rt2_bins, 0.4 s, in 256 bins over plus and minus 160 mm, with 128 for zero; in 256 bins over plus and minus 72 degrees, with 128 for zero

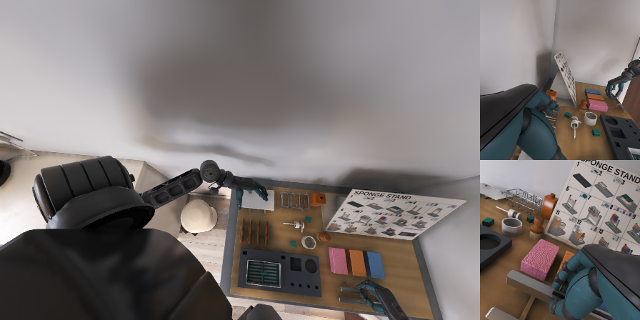R 433 -461 71, -16 17 -97, 71 70 1, 9, tips 15 33 124, 24 57 125, 7 57 125, -10 41 57. L 297 86 211, -15 -67 -73, -92 36 -15, 96, tips 15 12 123, 21 -106 124, 4 -106 125, -13 -107 122. Base. Camera 197 45 886, 25 30 -92, 77 -64 0

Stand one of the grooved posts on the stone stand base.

0 117 181 149 123 102 127 255 128 128 128 128 128 128 128 128 128 128 129 127 128 128 128 128 128 128 0 128 128 128 128 128 128 128 128 128 128 128 128 128 128 128
